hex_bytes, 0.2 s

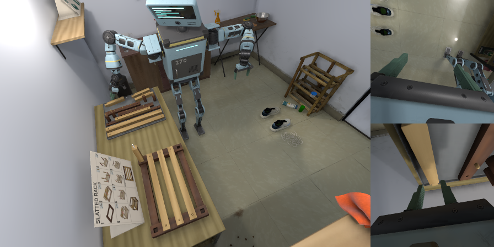R -774 1003 1186, -51 82 -26, 46 0 -89, 38. L 406 948 1278, 0 100 0, -95 -1 -31, 110. Base. Camera 1084, -7 77 63, 100 9 0

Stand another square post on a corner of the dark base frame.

88D8098D2800800800A65800800800800800800000800800800
